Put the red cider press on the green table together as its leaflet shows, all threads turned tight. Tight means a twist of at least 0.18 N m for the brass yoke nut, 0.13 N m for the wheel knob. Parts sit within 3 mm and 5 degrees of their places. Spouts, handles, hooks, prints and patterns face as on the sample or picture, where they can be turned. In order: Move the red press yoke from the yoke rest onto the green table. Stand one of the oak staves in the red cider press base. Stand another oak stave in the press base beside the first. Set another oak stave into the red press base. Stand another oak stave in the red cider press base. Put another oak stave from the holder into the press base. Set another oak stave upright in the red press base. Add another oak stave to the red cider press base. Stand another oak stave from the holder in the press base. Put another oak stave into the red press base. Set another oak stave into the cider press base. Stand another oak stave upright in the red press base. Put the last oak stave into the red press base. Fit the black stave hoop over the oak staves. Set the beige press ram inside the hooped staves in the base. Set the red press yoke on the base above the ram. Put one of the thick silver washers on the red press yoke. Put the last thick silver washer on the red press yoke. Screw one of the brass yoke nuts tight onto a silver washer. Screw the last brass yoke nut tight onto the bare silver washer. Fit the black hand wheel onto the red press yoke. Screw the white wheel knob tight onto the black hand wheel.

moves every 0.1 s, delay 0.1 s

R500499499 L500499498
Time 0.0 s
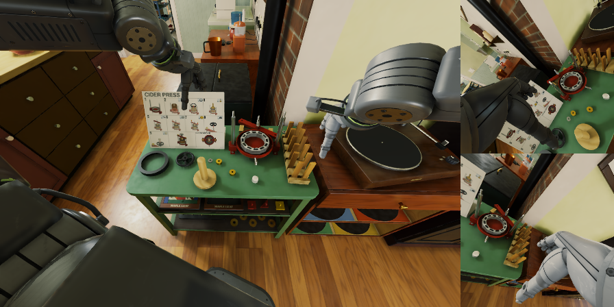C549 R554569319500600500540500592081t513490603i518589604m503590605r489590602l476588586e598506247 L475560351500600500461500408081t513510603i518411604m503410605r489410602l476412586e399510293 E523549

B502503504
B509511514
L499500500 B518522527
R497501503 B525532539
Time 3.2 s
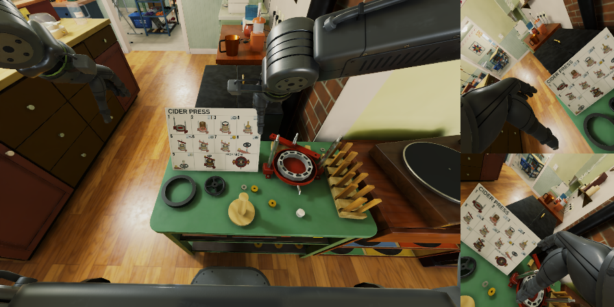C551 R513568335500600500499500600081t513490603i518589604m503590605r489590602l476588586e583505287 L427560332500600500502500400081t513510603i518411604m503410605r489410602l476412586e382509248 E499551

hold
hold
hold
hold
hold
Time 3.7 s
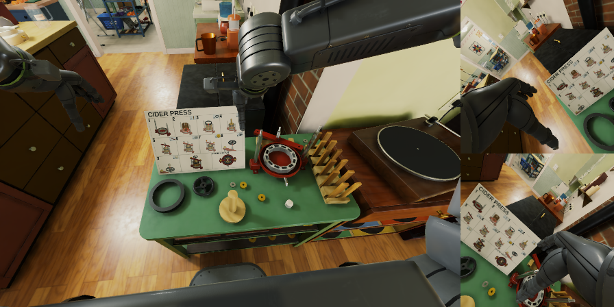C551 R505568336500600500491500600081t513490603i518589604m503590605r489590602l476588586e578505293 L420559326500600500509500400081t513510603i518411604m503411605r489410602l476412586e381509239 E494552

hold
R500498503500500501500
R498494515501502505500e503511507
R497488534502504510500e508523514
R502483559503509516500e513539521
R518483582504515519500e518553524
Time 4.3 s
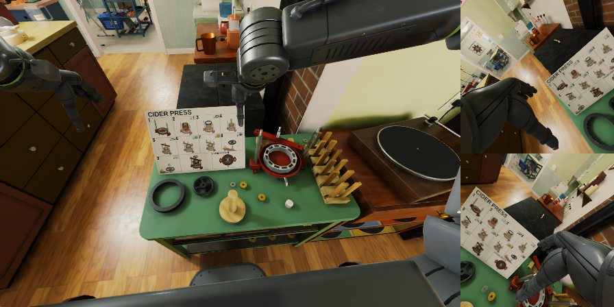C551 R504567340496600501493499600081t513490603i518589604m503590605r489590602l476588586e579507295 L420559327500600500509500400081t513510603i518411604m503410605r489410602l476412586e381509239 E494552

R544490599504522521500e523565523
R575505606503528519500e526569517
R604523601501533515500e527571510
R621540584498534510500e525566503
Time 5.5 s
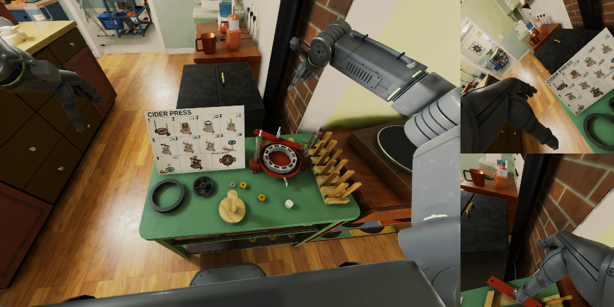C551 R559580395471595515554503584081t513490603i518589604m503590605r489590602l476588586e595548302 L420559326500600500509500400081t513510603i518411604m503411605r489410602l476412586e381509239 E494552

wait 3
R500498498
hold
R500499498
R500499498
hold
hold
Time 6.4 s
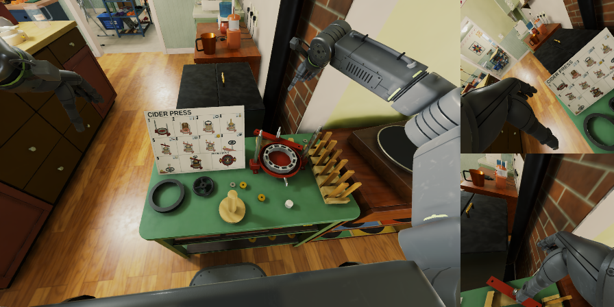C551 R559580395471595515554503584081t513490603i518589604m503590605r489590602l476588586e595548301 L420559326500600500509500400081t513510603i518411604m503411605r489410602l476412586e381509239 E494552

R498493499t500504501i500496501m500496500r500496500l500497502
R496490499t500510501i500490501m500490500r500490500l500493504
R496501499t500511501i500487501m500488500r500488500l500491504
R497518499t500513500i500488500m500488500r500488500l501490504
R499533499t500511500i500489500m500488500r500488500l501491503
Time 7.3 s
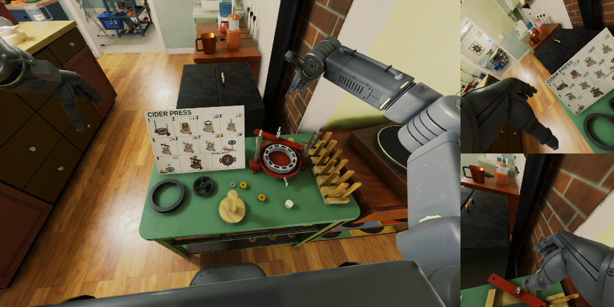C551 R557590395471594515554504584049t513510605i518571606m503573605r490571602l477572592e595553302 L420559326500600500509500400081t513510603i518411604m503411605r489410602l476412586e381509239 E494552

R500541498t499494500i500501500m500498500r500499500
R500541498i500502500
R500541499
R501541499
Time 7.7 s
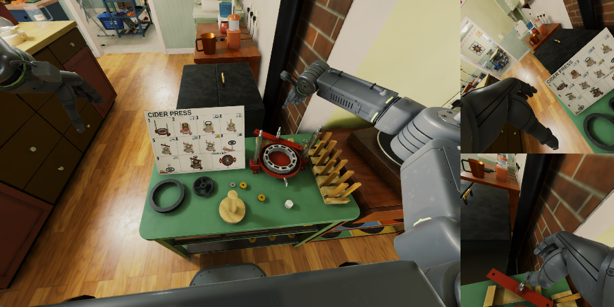C551 R557604395470594515553504584040t513514604i518566605m503568605r490568602l477570592e594558301 L420560326500600500509500400081t513510603i518411604m503410605r489410602l476412586e381509239 E494552

R501541499
R500540498
R500539498e492515503
R500534498500500500500
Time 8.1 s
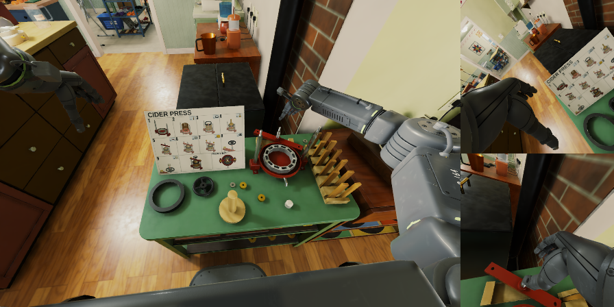C551 R557618395470594514554504584044t512511604i518568605m503568605r490568602l477570592e593565302 L420560326500600500509500400081t513510603i518411604m503410605r489410602l476412586e381509239 E494552

R501527499
R500517499
R500508499
hold
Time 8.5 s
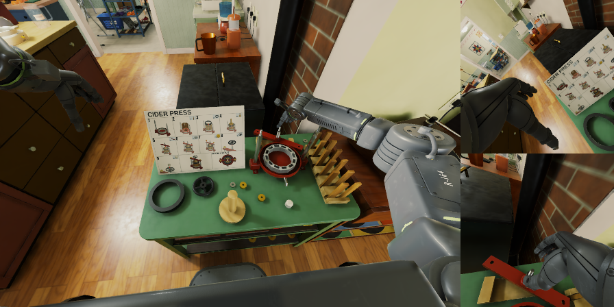C551 R557628395470594514554504584044t512511604i518568605m503568605r490568602l477570592e591568302 L420559326500600500509500400081t513510603i518411604m503410605r489410602l476412586e381509239 E494552

hold
hold
R501513498
R502527497
R503537497
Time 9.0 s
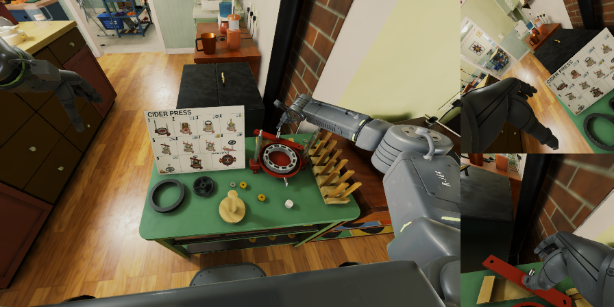C551 R557629395470594514553504584044t512511604i518568605m503568605r490568602l477570592e591569302 L420559326500600500509500400081t513510603i518411604m503411605r489410602l476412586e381509239 E494552

R504540497500501500500
R503540497
R503539497
R502535498e484516503
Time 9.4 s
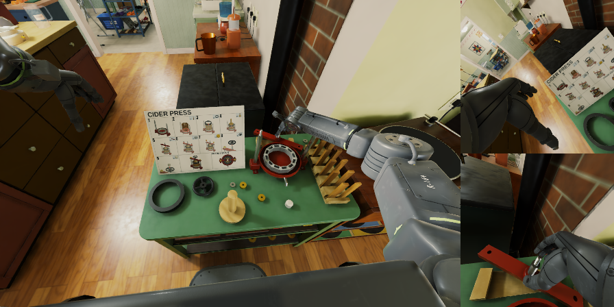C551 R558642394470594514554504584044t512511604i518568605m503568605r490568602l477570592e587575302 L420559326500600500509500400081t513510603i518411604m503410605r489410602l476412586e381509239 E494552

R502530498t500503500i500497500m500498500r500497500l500499500e485512503
R501521499t500509500i500492500m500492500r500492500l500494500e488508501
R501511499t500512500i500488500m500489500r500488500l500490500
Rt500511500i500488500m500489500r500488500l500490499
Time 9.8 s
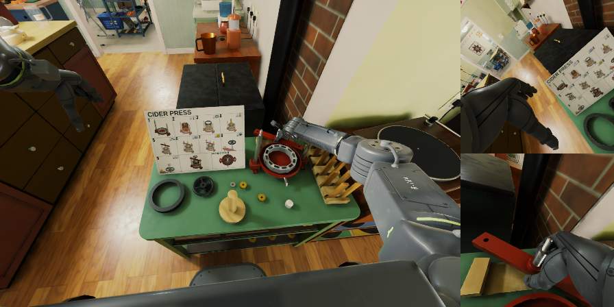C551 R559653394470594514554504584039t512514604i518565605m503565605r490566602l477568592e583579303 L420559326500600500509500400081t513510603i518411604m503411605r489410602l476412586e381509239 E494552

Rt501500500i500500499m500502500r500496500l500495499
Rt501511497i500498498m500501499
Rt502522493i500493497m500499498r500501500
Rt502526491i499488497m500495498r500498499
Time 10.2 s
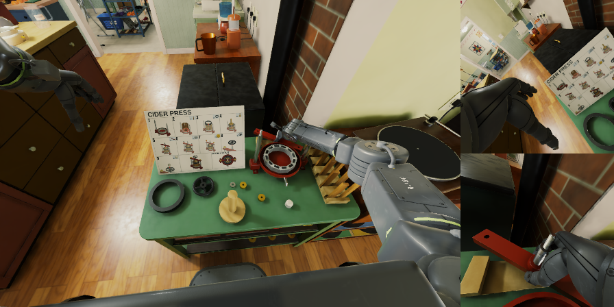C551 R559654394470594514554504584029t513518604i518559605m503560605r489558603l477559591e582580303 L420559326500600500509500400081t513510603i518411604m503410605r489410602l476412586e381509239 E494552

Rt501523492r500495498
Rt501524492i499483496m500492498l500497500
R501500499t500523492i500483496
Rt500524492r501496499
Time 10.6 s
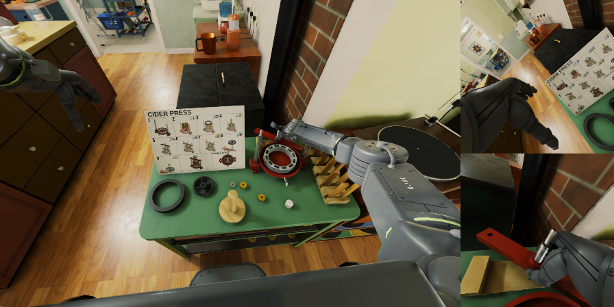C551 R559654394471594514554504584026t514522604i517560605m503560604r489559602l477559591e582580303 L420559326500600500509500400081t513510603i518411604m503411605r489410602l476412586e381509239 E494552

R501500499
hold
hold
R501487499
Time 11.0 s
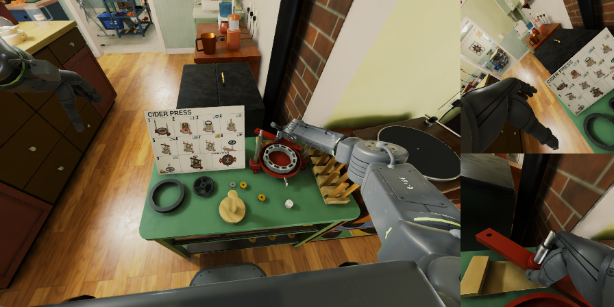C551 R559654394470594515554504584026t514521604i517559605m503559604r490558602l477557591e582580303 L420559326500600500509500400081t513510603i518411604m503411605r489410602l476412586e381509239 E494552

R501473499
R500455500501497500500
R500442499501495500500
R500436498500492500500t499526491i500485496m501494499
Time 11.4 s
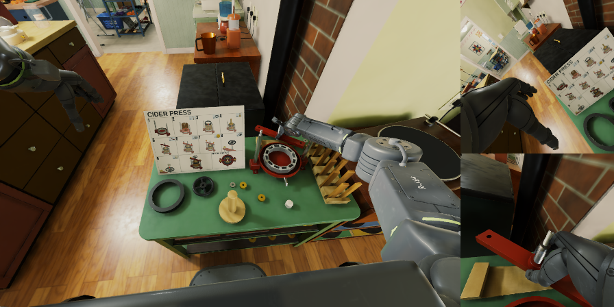C551 R559645394471594514553504585026t513520604i517559605m503559604r490558602l477557591e586577302 L420559326500600500509500400081t513510603i518411604m503411605r489410602l476412586e381509238 E494552

R500433499500491500500e520468497
R500433499500490501500e518468496
R500433500500491501500e514470497
R500433499500491501500e511473498
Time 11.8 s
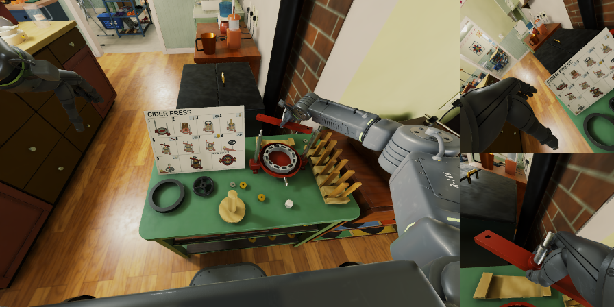C551 R559624394469594512545503589026t512520604i518559605m504559605r490558602l477557591e593567301 L420559326500600500509500400081t513510603i518411604m503411605r489410602l476412586e381509239 E494552

R499433499500491501500e509473497
R494434495500490501500
R488438491500490500500
R476448483500490500500
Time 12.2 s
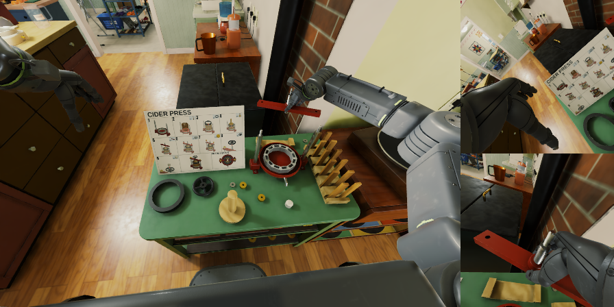C551 R559606394468594509537504593026t512520604i518559605m504559605r490558602l477557591e597558299 L420559326500600500509500400081t513510603i518411604m503410605r489410602l476412586e381509239 E494552

R465461475500491501500
R456478468500491501500
R450491465500491501500e501496499
R448500464500491501500e497497503
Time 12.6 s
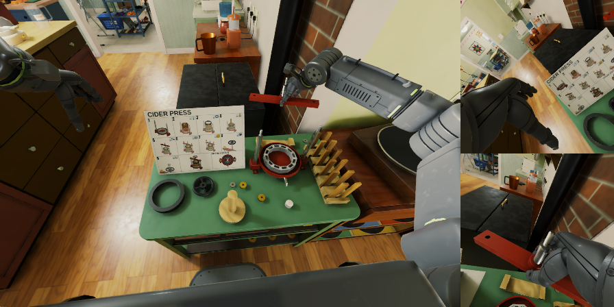C551 R547592386466594505525504597026t512520604i518559605m504559605r490558602l477557591e599554298 L420559326500600500509500400081t513510603i518411604m503411605r489410602l476412586e381509239 E494552

R447504463499491501500
R446506463499490501500
R446506462499490501500
R447506462500490501500
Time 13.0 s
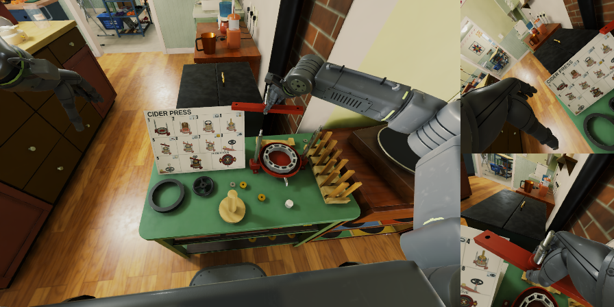C551 R529593374466594501515504599026t512520604i518558605m504559605r490558602l477557591e598553299 L420559326500600500509500400081t513510603i518411604m503410605r489410602l476412586e381509239 E494552

R448506462500491500500
R448505462500491500500
R452505463499491501500e480501513
R466503473e486500509
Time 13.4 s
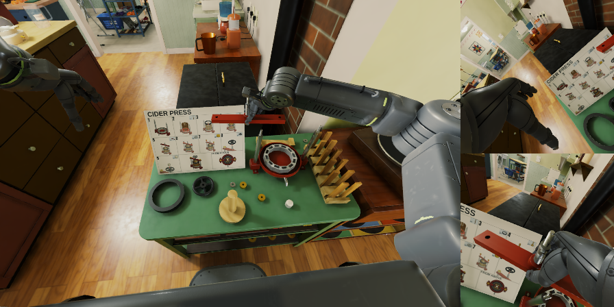C551 R512595362466594498505504600026t512520604i518558605m504559605r490558602l477557591e593555302 L420559326500600500509500400081t513510603i518411604m503410605r489410602l476412586e381509239 E494552

R482501484
hold
hold
hold
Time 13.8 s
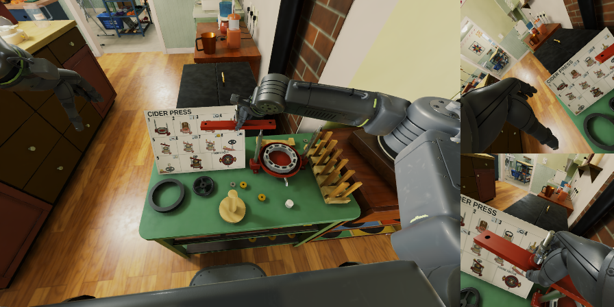C551 R505596357465594496501505600026t512520604i518558605m504559605r490558602l477557591e590554305 L420559326500600500509500400081t513510603i518411604m503411605r489410602l476412586e381509239 E494552

hold
R486501486500497500500
R471503471500494500500
R460505459500492500500
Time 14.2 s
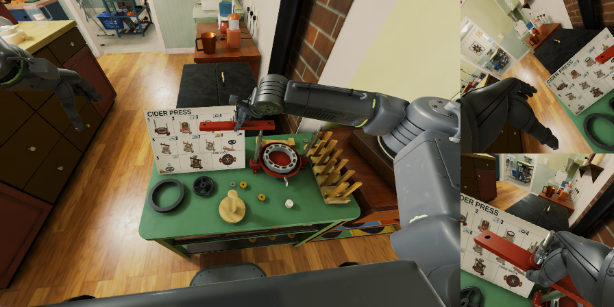C551 R503596355465593495499505600026t512520604i518558605m504559605r490558602l477557591e590554305 L420559326500600500509500400081t513510603i518411604m503410605r489410602l476412586e381509239 E494552

R458505453500491500500
R459506451500491501500
R461506449500491501500e474504511
R462505449500491501500e471496512
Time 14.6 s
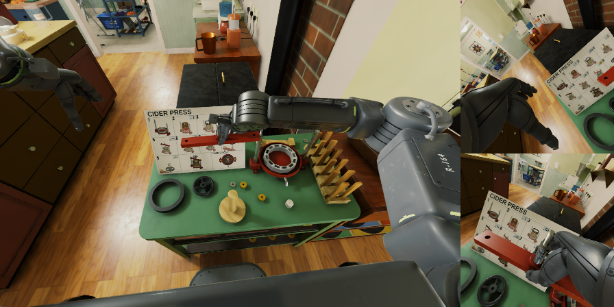C551 R489598341465593492489505599026t512520604i518558605m504559605r490558602l477557591e583557308 L420559326500600500509500400081t513510603i518411604m503411605r489410602l476412586e382509239 E494552

R462505448500490501500t501526491i499486496m500493497r500497499l501499500e468492512
R462505449500490500500e464488512
R462506449499491500500e460486512 Le500498502
R463507449499491500500e459498510
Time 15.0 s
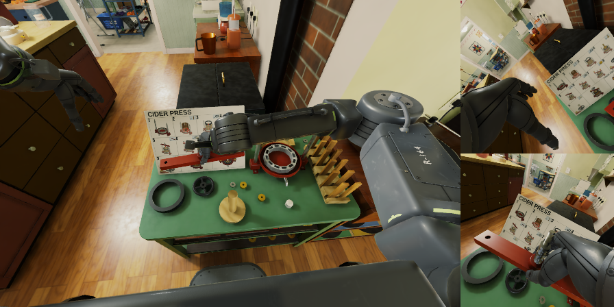C551 R476601324466593488478504598026t512520604i517559605m504559605r489558602l477558592e573556313 L420560326500600500509500400081t513510603i518411604m503410605r489410602l476412586e381509239 E494552

R463509449499491501500
R465514451499490501500
R467523454500491501500
R474535463500491501500
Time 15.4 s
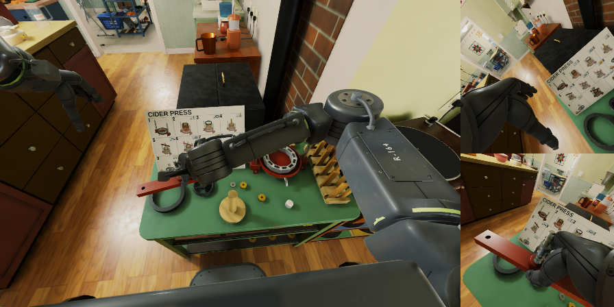C551 R464604310467593484470505595026t512520604i517559605m503559605r489558602l477558592e559557316 L420559326500600500509500400081t513510603i518411604m503411605r489410602l476412586e382509239 E494552

R481546472500491501500e476531496
R489555483499491501500e488532494
R495560491500491501500e497533493
R499562497500491500500e502533492
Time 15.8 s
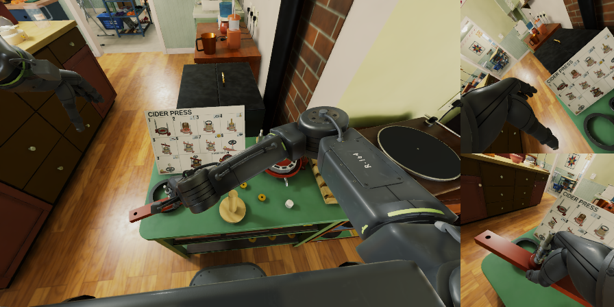C551 R456621299469593480459505591026t512520604i517559605m503559605r489558602l477558592e550566315 L420559326500600500509500400081t513510603i518411604m503411605r489410602l476412586e382509239 E494552

R502563499500491500500e503533490
R502559500500492500500e503531490
R503554500500493501500l499499500e502527490
R503543500500495501500
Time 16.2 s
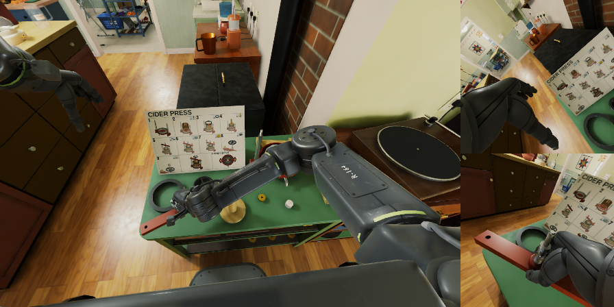C551 R456641299471593477450506586026t512520604i517559605m503559605r489558602l477558592e549577312 L420559326500600500509500400081t513510603i518411604m503411605r489410602l476412586e382509239 E494552

R503531500
R502518500
R502509500
hold
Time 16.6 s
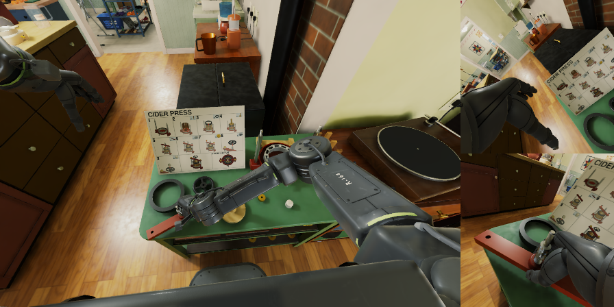C551 R456652299471593476447505585026t512520604i517559605m503559605r489558602l476558592e550584309 L420559326500600500509500400081t513510603i518411604m503410605r489410602l476412586e382509239 E494552

hold
hold
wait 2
R501502499501500501500
R501505499501500502500
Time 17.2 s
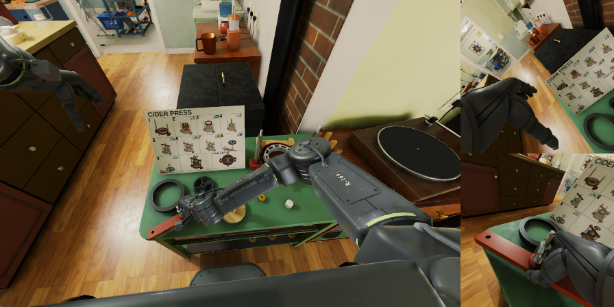C551 R456652299471593476447505585026t512520604i517559605m503559605r489558602l476558592e550585309 L420559326500600500509500400081t513510603i518411604m503410605r489410602l476412586e382509239 E494552

R501507499502499503500
R501507500502499503500
hold
R501502499
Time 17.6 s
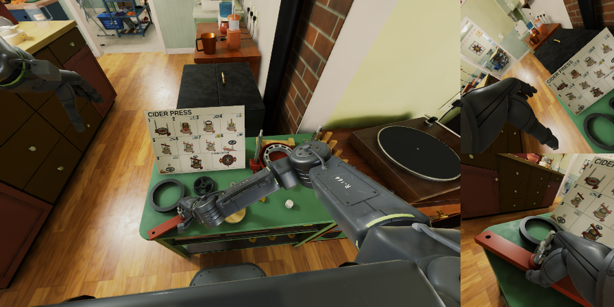C551 R456655299468592477446502584026t512520604i517559605m503559605r489558602l476558592e551587308 L420559326500600500509500400081t513510603i518411604m503410605r489410602l476412586e382509239 E494552

R501500499500500501500
hold
hold
Rr500498500l501498500
Rt500514497i500493499m500497499r500499500l500499500
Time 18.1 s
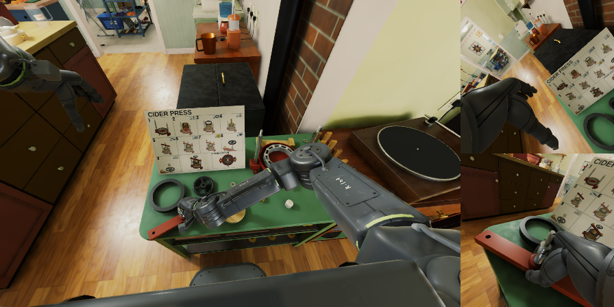C551 R456655299467592477446502584026t512520604i517559605m503559604r489559602l477557592e551588307 L420559327500600500509500400081t513510603i518411604m503410605r489410602l476412586e382509239 E494552

R501500499t499500500i500499500m500499500r500499500l499500500
Rt500499500i500501500m500501500r500501500l500501500
Rt500499500i500502500m500502500r500502500l500502500
Rt500499500i500502500m500503500r500503500l500503500
Rt500498500i500503500m500503500r500503500l500504500
Rt500491500i500508500m500508501r500508500l500511500
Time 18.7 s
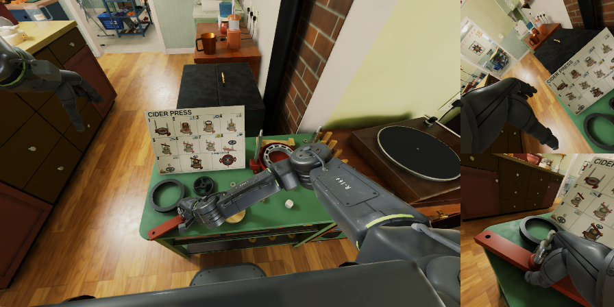C551 R456655299467592477446502584031t512517604i517561605m503561605r489561602l477560592e551588307 L420559327500600500509500400081t513510603i518411604m503411605r489410602l476412586e382509239 E494552

Rt500491500i500508500m500509501r500509500l500512500
Rm500506500
hold
Rt500499500
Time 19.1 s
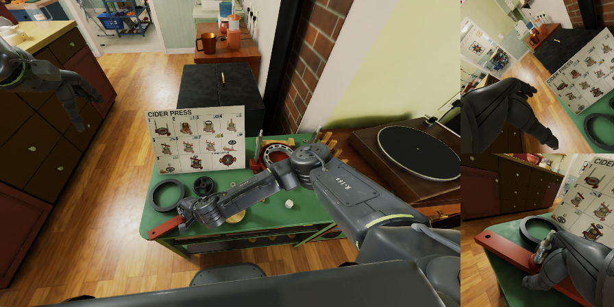C551 R456655299467592477446502584048t512509604i517569605m503569605r489570602l477572592e551588307 L420559326500600500509500400081t513510603i518411604m503411605r489410602l476412586e382509239 E494552

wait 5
R501488500
R501478500
R501471500e501482509
R501473499e500482508
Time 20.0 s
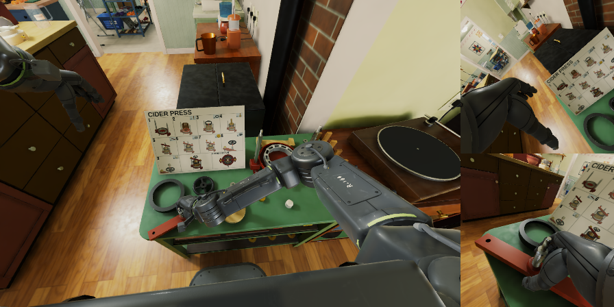C551 R456651299467592478446501584049t512508604i517569605m503569605r489570602l477572592e552587308 L420559326500600500509500400081t513510603i518411604m503411605r489410602l476412586e382509239 E494552

R501481499e499486506
hold
hold
hold
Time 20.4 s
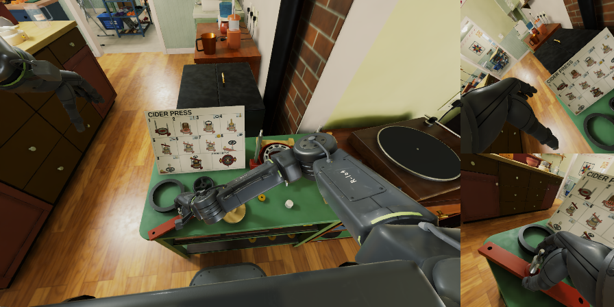C551 R456645299467592478446502584049t512508604i517569605m503569605r489570602l477572592e552582310 L420560326500600500509500400081t513510603i518411604m503411605r489410602l476412586e382509239 E494552

hold
R501498499 L501497499
R501493499e500494500 L501493499e500494501
R501486500e500487500 L501486499e500486501
R501478500e500478500 L502478499e500478501
R501471499e500473501 L502470498e501473501
